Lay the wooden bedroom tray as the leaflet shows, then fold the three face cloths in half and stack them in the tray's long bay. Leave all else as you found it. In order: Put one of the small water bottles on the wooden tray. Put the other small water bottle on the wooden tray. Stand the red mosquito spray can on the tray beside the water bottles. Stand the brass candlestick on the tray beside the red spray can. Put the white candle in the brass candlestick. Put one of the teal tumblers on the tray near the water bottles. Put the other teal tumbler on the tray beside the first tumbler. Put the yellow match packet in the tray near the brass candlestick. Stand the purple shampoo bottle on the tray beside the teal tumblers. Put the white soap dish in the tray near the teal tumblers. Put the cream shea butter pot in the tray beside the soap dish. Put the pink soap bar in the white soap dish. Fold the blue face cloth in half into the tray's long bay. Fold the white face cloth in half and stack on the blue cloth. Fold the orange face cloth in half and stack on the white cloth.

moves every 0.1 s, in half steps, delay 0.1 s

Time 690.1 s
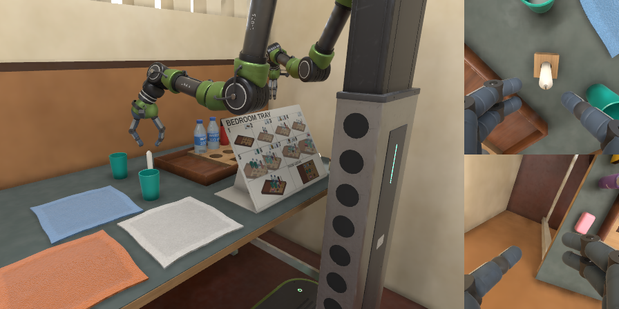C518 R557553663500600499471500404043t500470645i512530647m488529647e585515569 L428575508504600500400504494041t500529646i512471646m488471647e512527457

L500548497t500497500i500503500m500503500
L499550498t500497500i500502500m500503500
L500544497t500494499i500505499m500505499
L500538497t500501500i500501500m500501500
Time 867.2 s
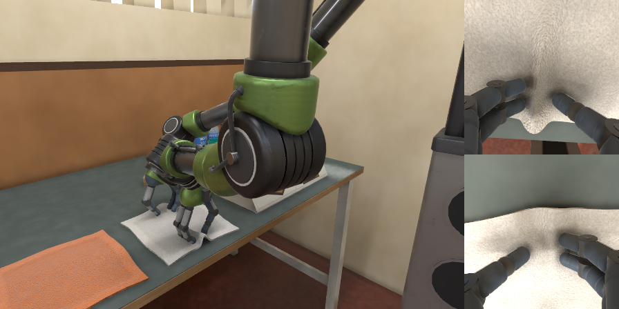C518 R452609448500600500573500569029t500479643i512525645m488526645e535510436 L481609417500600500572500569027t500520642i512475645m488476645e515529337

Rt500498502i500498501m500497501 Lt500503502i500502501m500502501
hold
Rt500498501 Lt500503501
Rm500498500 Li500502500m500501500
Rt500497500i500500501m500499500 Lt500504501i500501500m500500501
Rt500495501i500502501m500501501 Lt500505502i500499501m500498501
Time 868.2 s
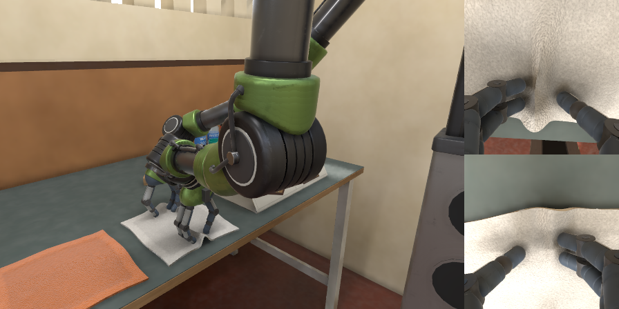C518 R452609448500600500573500569036t500473645i512525646m488526646e535509436 L481609417500600500572500569034t500526645i512474646m488475646e515529337

Rt500496501m500503501 L502504499t500506500i500496501m500496501
Rt500499500i500501500m500502501 Lt500504500i500498501m500497501
Rt500503499i500498500m500499500
Rt500507498i500495499m500496499 L502506499t500501500m500498500
Rt500509498i500493499m500494499 Lt500496499i500502500m500502500
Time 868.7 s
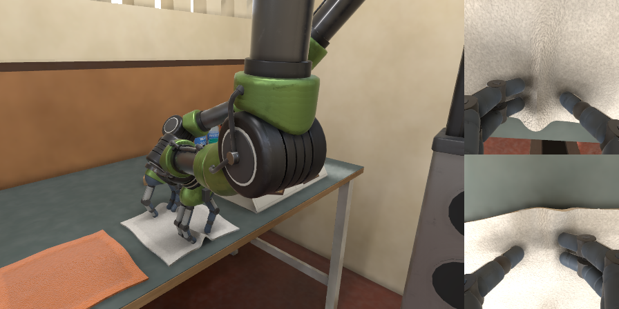C518 R452609448500600500573500569036t500473645i512526646m488526646e535509436 L481609417500600500572500569037t500528645i512474646m488475646e515529337

Rt500508498 Lt500492498i500505499m500505499
Lt500489497i500508498m500508498
Rt500504499i500493499m500495499 Lt500489497i500510498m500510498
R502504496 L503504498t500488496i500513497m500513497
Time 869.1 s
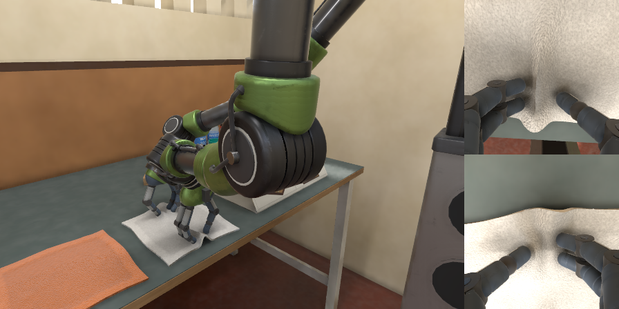C518 R452609448500600500573500569026t500481643i512524646m488524646e535509436 L481609417500600500572500569025t500519643i512477645m488478645e515529337

Rt500504499i500492498m500493499 Lt500489497i500513497m500513497
Rt500509497i500488497m500489498 Lt500491497i500512497m500511497
L502504499t500497500i500506499m500506499
R502502496t500506498i500491498 L502504499t500501502i500502501m500502501
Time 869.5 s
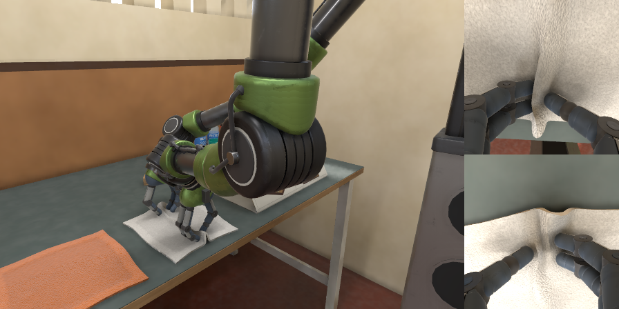C518 R452610448500600500573500569013t500488641i512516644m488519645e535510436 L481610417500600500572500569005t500510640i512488643m488487643e515529337

Rt500501501i500495500m500495499 Lt500504503i500499502m500500502
Rt500497502i500499501m500498500 L502504499t500504503i500498502m500499502
Rt500496503i500500501m500500501 Lt500504503m500498502
R502504499t500496502i500501501 Lt500504502i500497502
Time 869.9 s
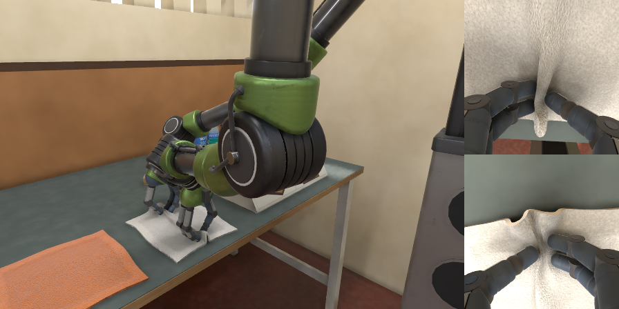C518 R452609448500600500573500569012t500487642i512515645m488517645e535509436 L481610417500600500572500569007t500512643i512488644m488488645e515529337

Rt500496502m500501501 Lt500504502
Ri500501501
Rt500497501i500502501m500501501 L502504499
Rt500497501 Lt500505502i500496502m500496502
Rt500496502i500504502m500502502 Lt500506502i500494502m500494502
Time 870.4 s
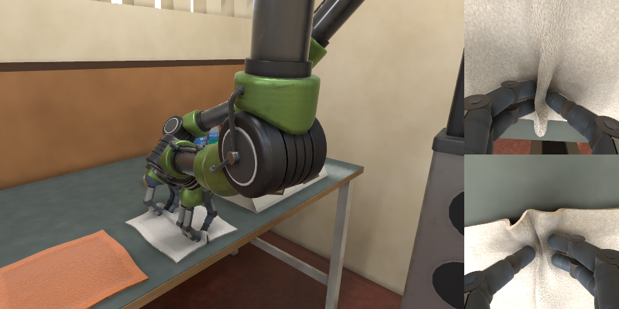C518 R452609448500600500573500569016t500484644i512515645m488517645e535509436 L481609417500600500572500569009t500514644i512487645m488487645e515529337

Rt500495502 Lt500507502i500493502m500493502
Ri500505502 Lt500508502i500492502m500492502
R503504498t500495501i500505502m500503501 Lt500508502i500492502m500491502
Rt500495501i500506502m500503501 Lt500508502i500491502m500491502
R503504498t500495501i500507502m500503502 Lt500508502i500491502m500490502
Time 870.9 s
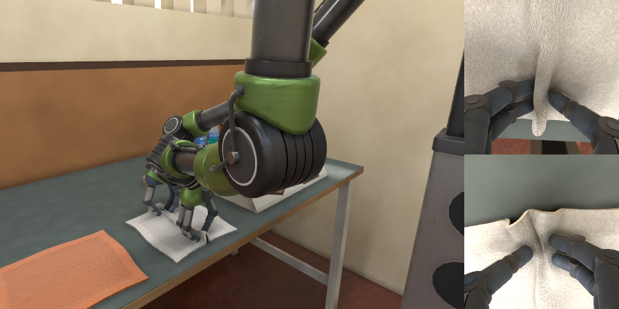C518 R452609448500600500573500569019t500481645i512516645m488518646e535509436 L481609417500600500572500569015t500517644i512485645m488485645e515529337

Rt500498501i500504502 Lt500505502i500495502m500495502
Rt500503499i500499500m500499500 Lt500499500i500500501m500500501
R504504499t500508498i500495499m500496499 Lt500494498i500504499m500504499
Rt500511496i500493498m500493498 Lt500491497i500507498m500507498
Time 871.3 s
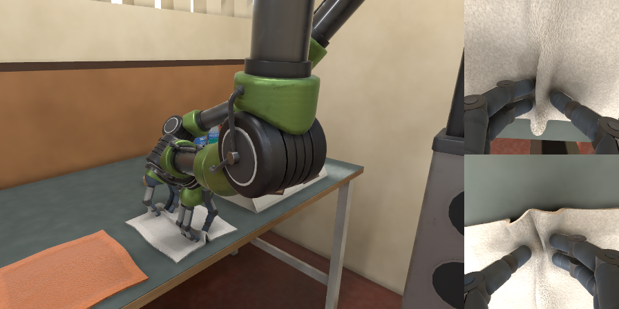C518 R452609448500600500573500569016t500484644i512516646m488517646e535509436 L481609417500600500572500569015t500517644i512484645m488484645e515529337

Rt500511496i500492498m500492498 Lt500489497i500508498m500508498
Rt500512495i500489496m500489496 L502504499t500488495i500511497m500511497
Rt500512495i500487496m500487496 Lt500488495i500512496m500512496
Rt500514494i500485495m500486495 Lt500487493i500514495m500514495
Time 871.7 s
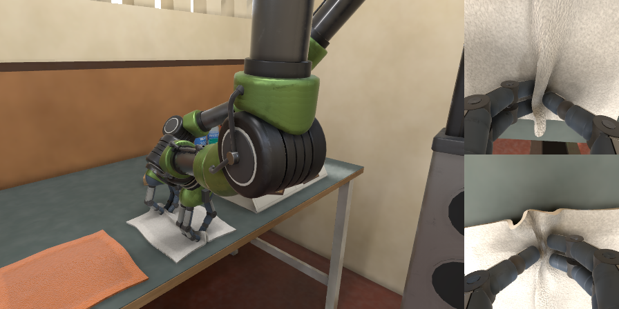C518 R452610448500600500573500569003t500491642i512512644m488512644e535510436 L481610417500600500572500569002t500508642i512489644m488489644e515529337

Rt500513494i500486495m500488496 L503504500t500487494m500514495
Rt500513494i500486495 Lt500487494
R500502497t500514493m500488495 L504504499i500512495
Lm500513495
R500504497i500486494m500487495 Lt500487493i500513495
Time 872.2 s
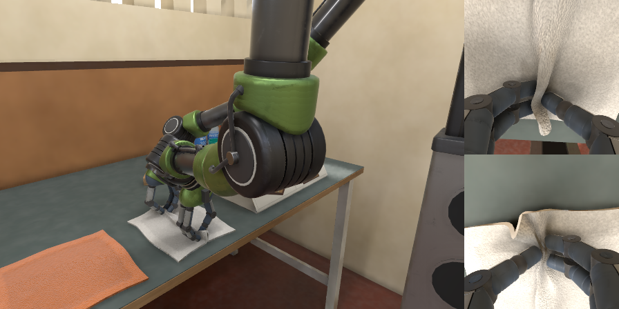C518 R452610448500600500573500569002t500492642i512511645m488511644e535509436 L481610417500600500572500569001t500508642i512490644m488489644e515529337

hold
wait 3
R500496497 L503500500
R503490498 L503492500
R503482498 L504484499
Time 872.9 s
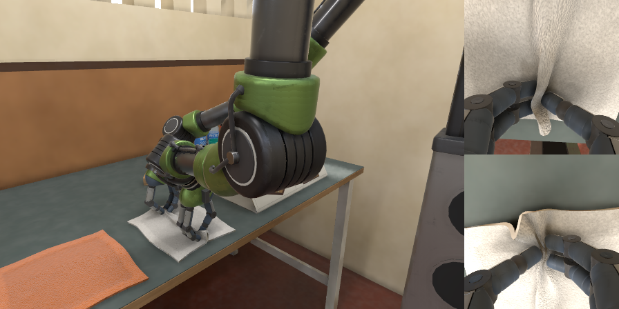C518 R452609448500600500573500569002t500492642i512511644m488511644e535510436 L481610417500600500572500569001t500508641i512490644m488490644e515529337

R502472499 L504474499t500486493m500513495
R503462498 L503462498m500513495
R503454498 L503454498
R503446498 L503448498
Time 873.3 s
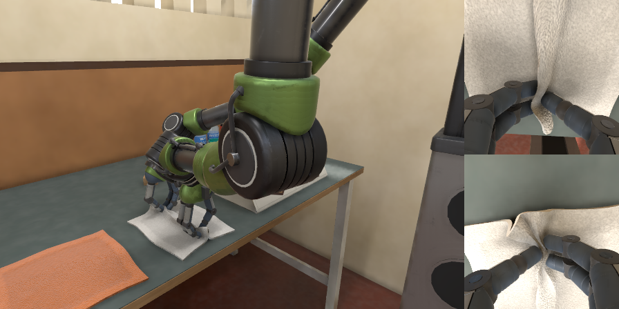C518 R452605448500600500573500569001t500492642i512510644m488510644e540513435 L481605417500600500572500569000t500508641i512491644m488491644e516529335

R502442499 L502444499
R502438499 L502440499
R502436499 L502436499
R502432499500498500500 L502434499
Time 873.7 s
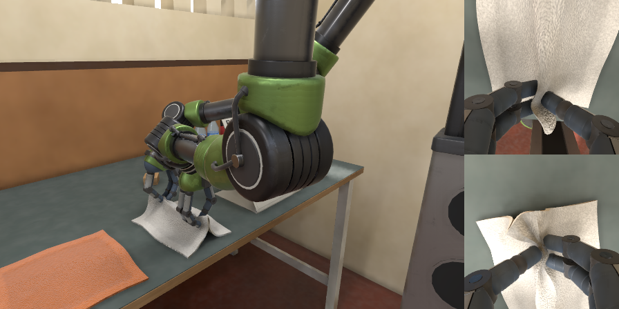C518 R452597448500600500573500569001t500492642i512510644m488510644e544516433 L481597417500600500572500569000t500508642i512491644m488491645e517529334

R503432498 L502432499
R504432499 L502432499
R504432499 L502432499
R503432500 L503432500
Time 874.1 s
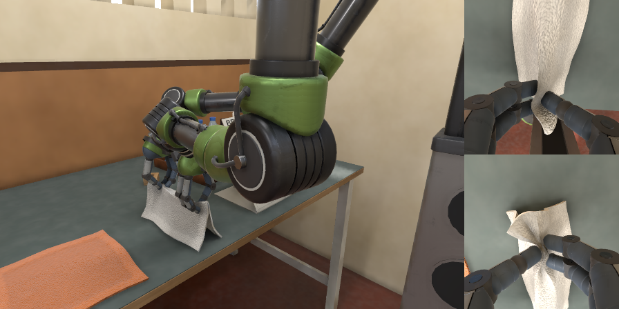C518 R452585448500600500572500569001t500492642i512510644m488510644e546517432 L481586417500600500572500569000t500508642i512491644m488491645e518529334

R502434499 L503432500
R502436499 L503436500
R502440499 L502440499
R502448499 L502448499
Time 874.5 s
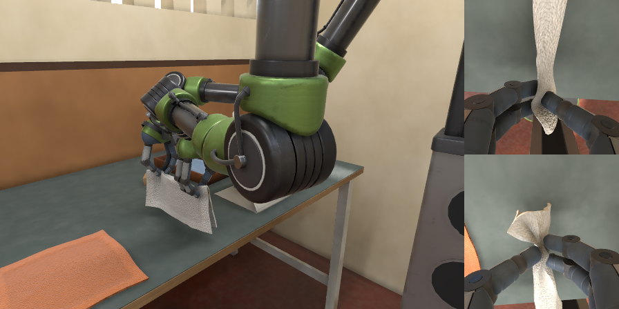C518 R452577448500600500572500569001t500492642i512510644m488510644e547518432 L481577417500600500572500569000t500508642i512491644m488491645e517529334

R502458499 L503458498
R502472499 L503472498
hold
hold
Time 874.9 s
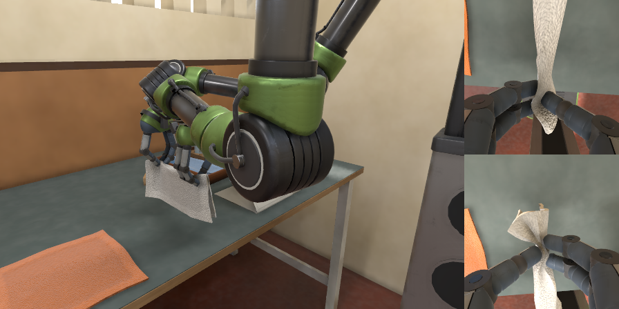C518 R452571448500600500572500569001t500492642i512510644m488510644e547518432 L481571417500600500572500569000t500508642i512491644m488491645e517529334

hold
hold
hold
hold
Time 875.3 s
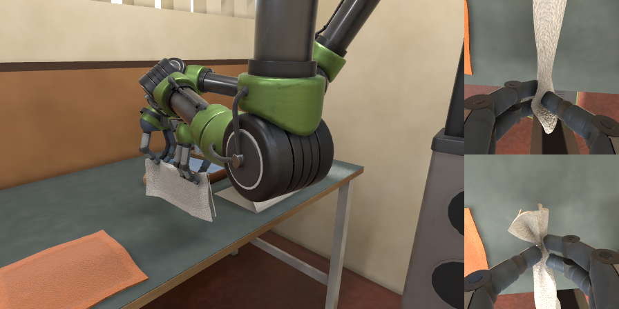C518 R452570448500600500572500569001t500492642i512510644m488510644e547518432 L481571417500600500572500569000t500508642i512491644m488491645e517529334

R503498500
hold
hold
hold
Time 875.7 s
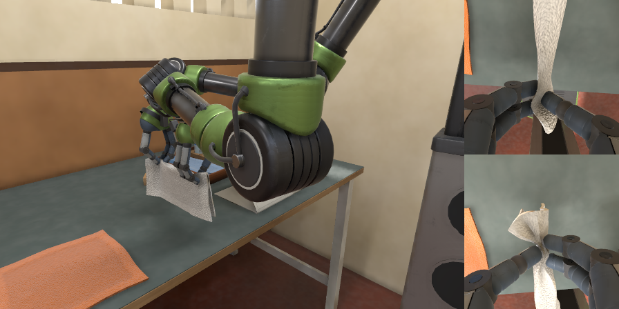C518 R452570448500600500572500569001t500492642i512510644m488510644e547518432 L481571417500600500572500569000t500508642i512491644m488491645e517529334

B505497500
B514491500
B525485500
B534479500
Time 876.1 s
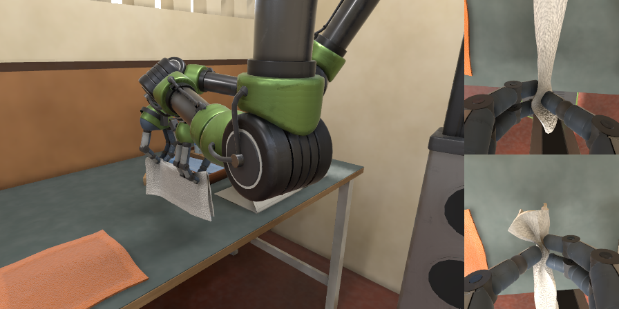C518 R451570450500600500572500569001t500492642i512510644m488510644e545517438 L481570420500600501572499569000t500508642i512491644m488491645e515529340

B541475500
B547471500
B552468500
B556466500
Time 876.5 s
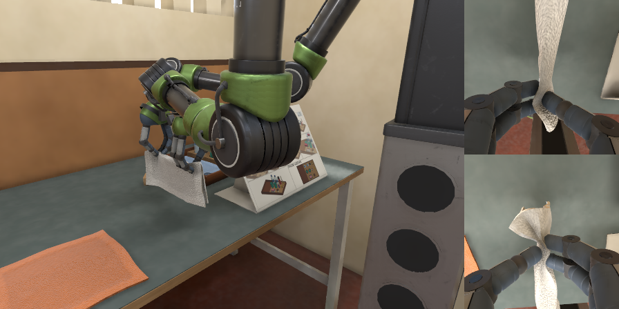C518 R445571472500600500572500569001t500492642i512510644m488510644e538517459 L474571441500600500572500569000t500508642i512491644m488491645e508529362

B557465500
B556465500
B554466500
B551469500
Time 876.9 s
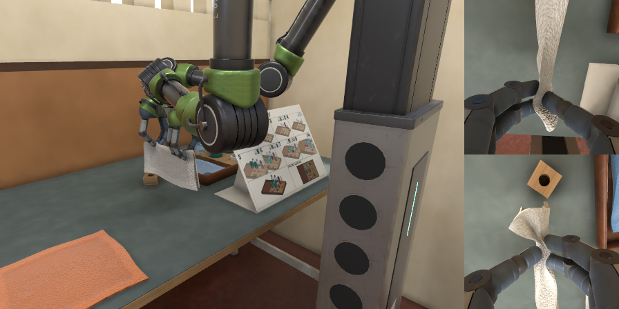C518 R436571498500600500572500569001t500492642i512510644m488510644e530518486 L466571467500600500572500569000t500508642i512491644m488491645e500529388

B546473500
B538477500
B530481500
B521487500
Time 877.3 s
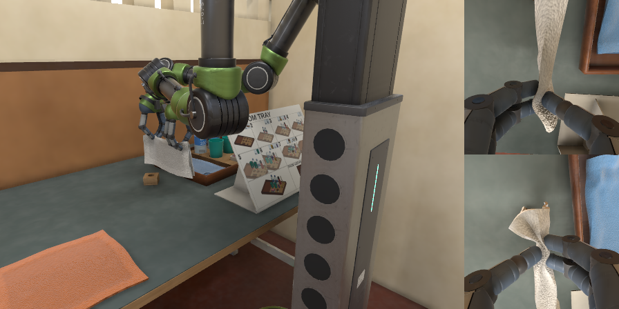C518 R430571519500600499572500569001t500492642i512510644m488510644e525518504 L459571488500600500572500569000t500508642i512491644m488491645e495529406

B512493500
hold
hold
hold
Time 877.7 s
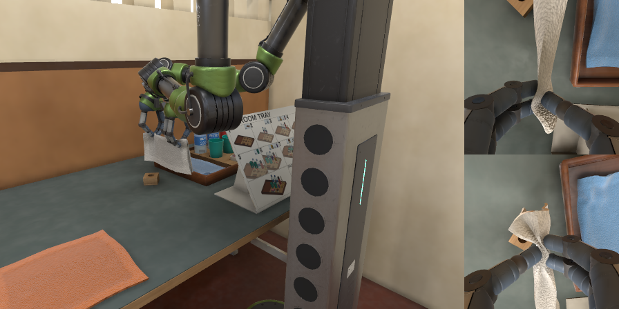C518 R429570523500600500572500569001t500492642i512510644m488510644e524518507 L458571493500600500572500569000t500508642i512491644m488491645e494529409

hold
hold
hold
hold
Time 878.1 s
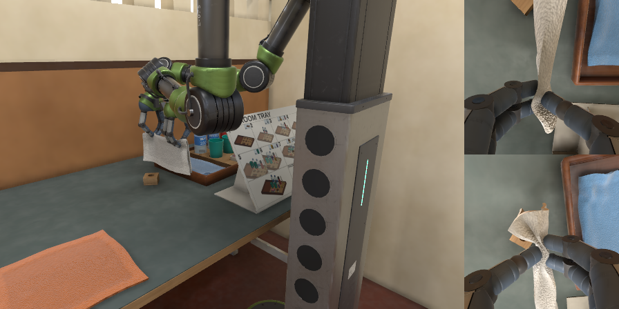C518 R428571523500600500572500569001t500492642i512510644m488510644e523518507 L458571492500600500572500569000t500508642i512491644m488491645e493529410

hold
hold
hold
hold
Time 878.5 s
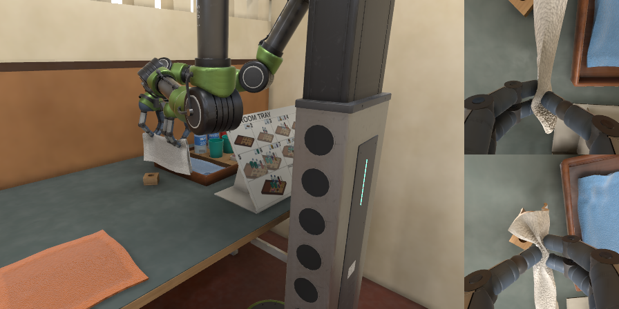C518 R429570523500600500572500569001t500492642i512510644m488510644e523518507 L458571492500600500572500569000t500508642i512491644m488491645e493529410

hold
hold
hold
L502498499
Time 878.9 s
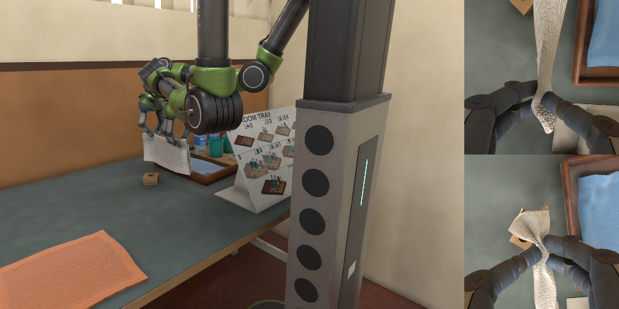C518 R428570523500600500572500569001t500492642i512510644m488510644e523518507 L458571492500600500572500569000t500508642i512491644m488491645e493529410

R503498500 L503498500
R507498510502500499500 L508498511502500499500
R512498521505498497500 L516498526505498497500
R520500539509496491500 L525498546507496493500
R529500555512494489500 L536500562510494490500
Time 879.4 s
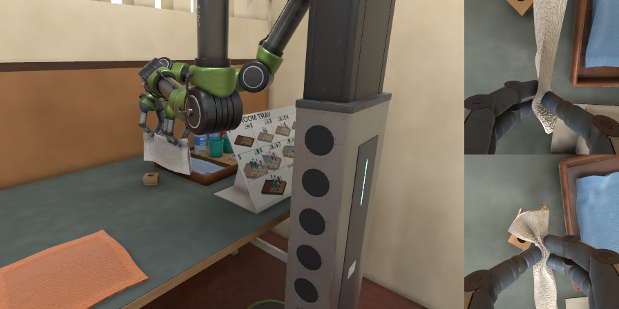C518 R429570525501600501572499570001t500492642i512510644m488510644e523517508 L459570494501600501572498569000t500508642i512491644m488491645e493529411

R534500566512492486500 L543500575514492488500
R538500568512492486500 L548500579515492487500
R542500571514492485500 L550500578515492487500
R543500568515494487500 L551500576515492487500i500512495
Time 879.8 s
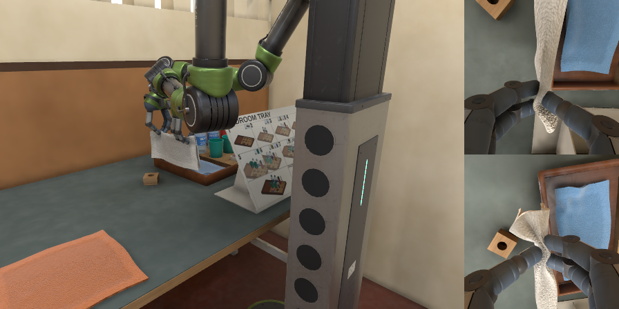C518 R434571535507599507569490572001t500492642i512510644m488510644e523517511 L465571506507599508569490572000t500508642i512491644m488491644e491529414

R545500568515494487500 L550500575517494486500
R545500568515496487500i500486494 L552500574517494486500
R547500567515496487500 L552502571517496486500i500512495
R549502566515496487500 L553502568515498487500m500513495
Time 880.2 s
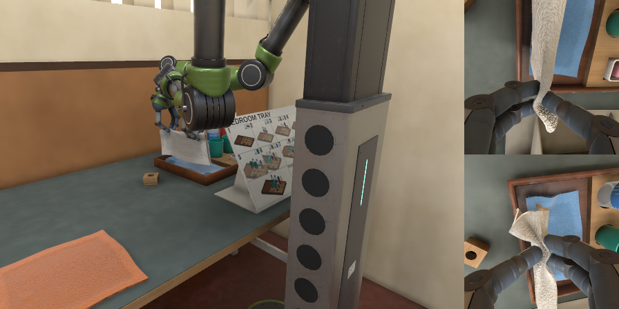C518 R441571546514598516565479573001t500492641i512510645m488511645e523516513 L472571517514598516565479573000t500508642i512491644m488491644e489528418

R550504565515498487500 L553506565515498487500
R552508564515500487500 L554508563515500487500
R554516563515500487500i500486494 L554516563515500487500t500485493i500512495
R555522561515500487500 L554522560515500487500
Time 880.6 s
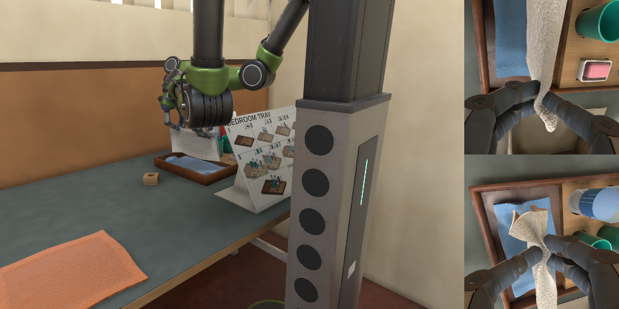C518 R450572557521595524563468571001t500493641i512510645m488511645e525517515 L481572529521595524563468571000t500508642i512492644m488492645e489528422

R550524550514500488500 L550524550514500488500m500513494
R540520540510500490500 L540520540510500490500t500484492i500513494
R527514525508500494500 L527514525508500494500
R515506514
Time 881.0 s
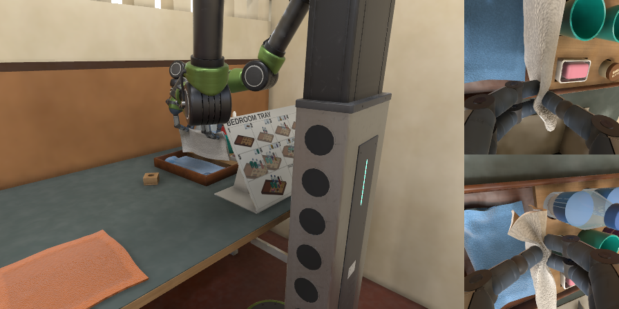C518 R456575564526592529561461569001t500493641i512510645m488511645e527518516 L488575536526592529561461569000t500508642i512492644m488492645e488527425

L508502504
R503498500502500499500
hold
hold
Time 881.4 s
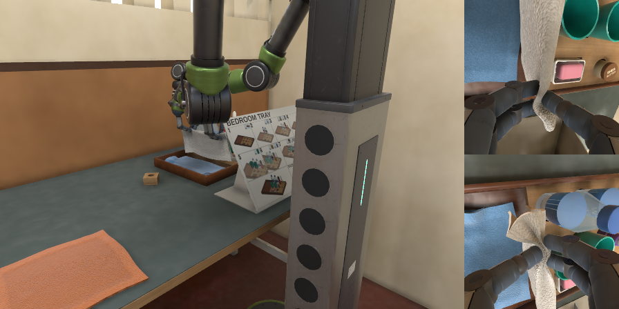C518 R457576565527591531560459569001t500493641i512510645m488511645e527518516 L489576537527591531561459568000t500508642i512492644m488492645e489527426

hold
hold
R500498497
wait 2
R500504497 L500504497
R498512497 L499510496
R497520495 L497520495499498498500
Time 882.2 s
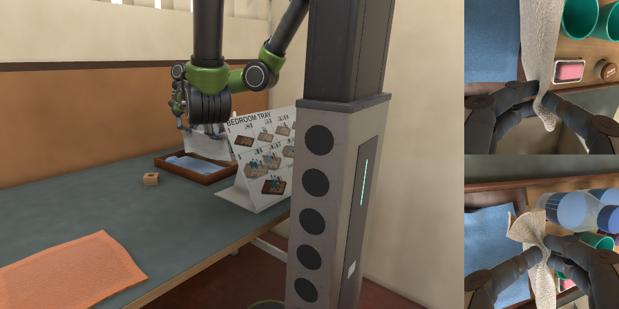C518 R457577565527591531560459569001t500493641i512510645m488511645e527518516 L489577537527591531561459568000t500508642i512492644m488492645e489527426

R494526495 L495526493
R491528491 L493528493
R490528490 L492530489
R490528485 L491528487
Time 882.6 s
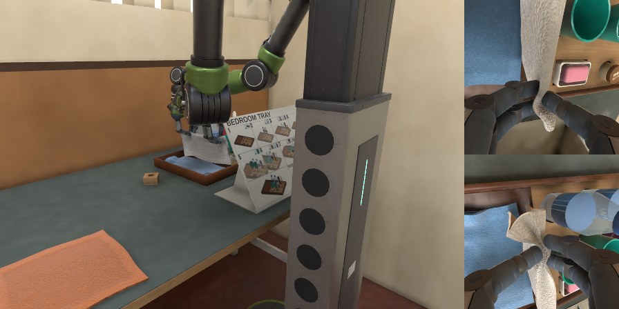C518 R455581564527591531560459569001t500493641i512510645m488511645e526517516 L488581537527591530560459569000t500508642i512492644m488492645e488527425

R489528484 L489528484
R489526484 L487528482
R487526482 L486526480
R486524480 L486526480
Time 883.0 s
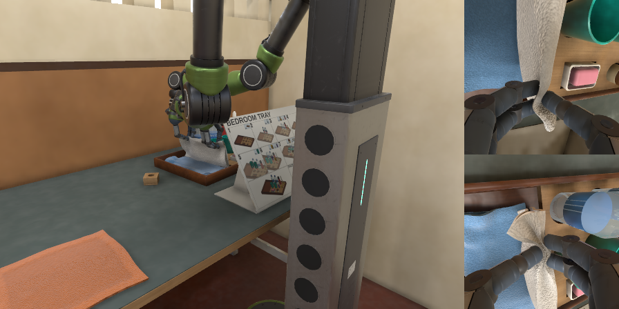C518 R454585562527591531560459569001t500493641i512510645m488511645e525517516 L486585534527591530560459569000t500508642i512492644m488492645e488528424

R486524480 L486524480
R485522479 L486524480
R486522480 L485522479
R487518482 L487518482
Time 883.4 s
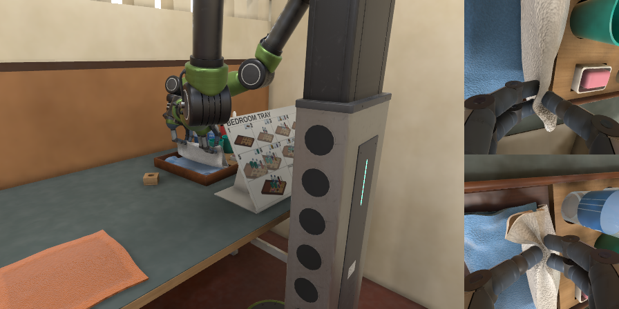C518 R451589559527591531560459569001t500493641i512510645m488511645e523516515 L483589532527591530560459569000t500508642i512492644m488492645e488528423

R490514485 L490514485
R493508490
hold
hold
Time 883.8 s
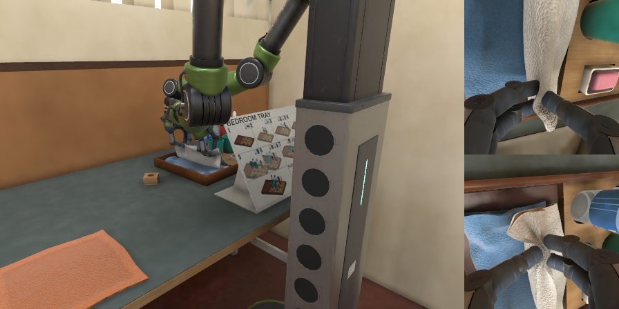C518 R450591558527591531560459569001t500493641i512510645m488511645e522515515 L482591530527591530560459569000t500508642i512492644m488492645e488528423

L500500497
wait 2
R499502496498498501500 L499502496501500502500
R496504491497498502500 L494506492500500503500
R492508486495498503500 L491510487498500504500
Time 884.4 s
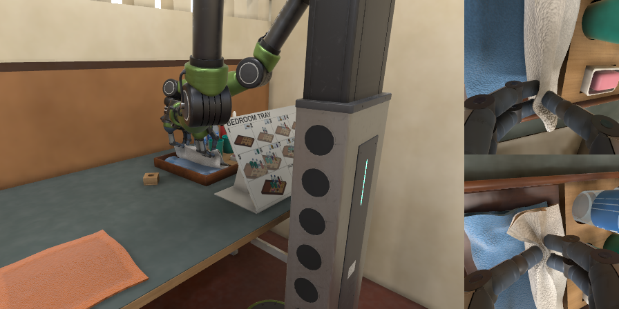C518 R450592557526592530560460569001t500493641i512510645m488511645e521515515 L481592530527591531560460569000t500508642i512492644m488492645e488528422

R487512482495500503500 L487514482496502505500
R486516480493500505500 L485516479495502506500
R485516481492500506500 L485518479493502507500
R486518480493500507500 L485518479491500509500
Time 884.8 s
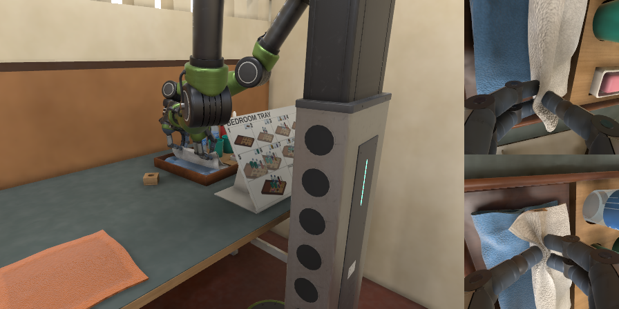C518 R447594555524593527561463571001t500493641i512510645m488511645e520514515 L479594527524593528561463570000t500508642i512492644m488492645e488528422

R485518479491500509500 L485518479491500509500
R486520480491500509500 L485518479490500507500
R486518480490500510500 L483520480491500509500
R486520480490500510500 L485520481490500510500
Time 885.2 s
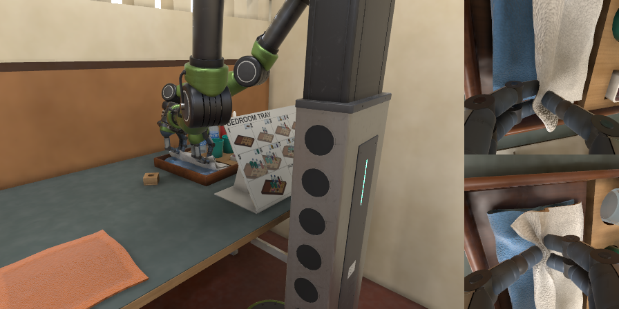C518 R445597552520595523562469572001t500493641i512510645m488511645e519514515 L476597524520595524563469571000t500508642i512492644m488491645e488528421

R486518480488500511500 L486520483490500510500
R489516484490500510500t500514493 L490516485490500510500
R492512489 L492514489
R495508493495500503500 L494508492493500505500
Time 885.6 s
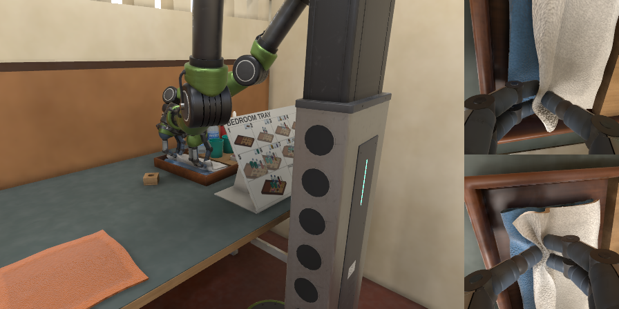C518 R443600549516597518563476574001t500492642i512510645m488511645e519513516 L474600521515597518564476573000t500508642i512492644m488491645e488528422

R498504497497500502500 L498504494497500502500
R500500497
hold
L502498499
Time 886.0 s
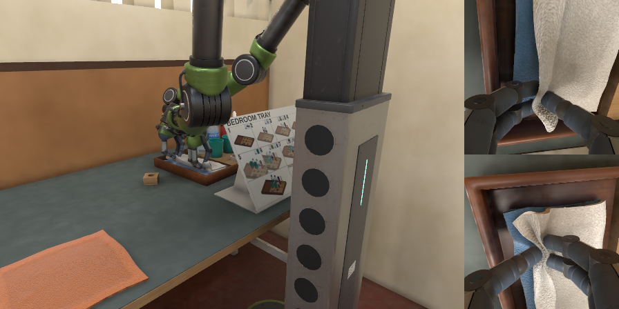C518 R442601549515597516564478574001t500492642i512510645m488510645e518513516 L474601521515597517564477573000t500508642i512492644m488491645e488528422

hold
R500498497t500514493
R498498497500502503500t500509496i500490496m500491496 L500498497497500502500t500490496i500508497m500509497
R497498495496502505500t500499501i500499500m500499500 L499498496495500506500t500501501i500499500m500499500
R495496493493502507500t500492504i500505502m500505502 L497496495493500507500t500508503i500493502m500494502
R495496493491500509500t500489504i500507502m500507502 L497496495491500509500t500510503i500492502m500492501
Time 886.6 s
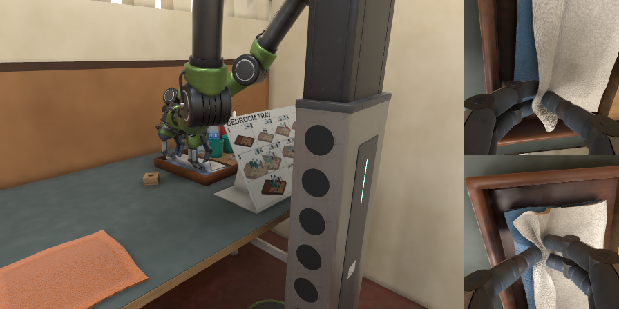C518 R442601548514598515564479574003t500491642i512511645m488511645e519513516 L474601520513598515565480574001t500509643i512490645m488490646e488528422

R497494492490500510500t500489503i500508501m500507501 L495494493490498510500t500511503i500492502m500492501
R497494492488500511500t500493501 L497494492488498511500t500507501
R497494492486500512500i500504500m500503500 L497494492488500511500i500496500m500496500
R497494492486500512500t500497500i500504500m500504500 L497494492486500512500t500503500i500496500m500496500
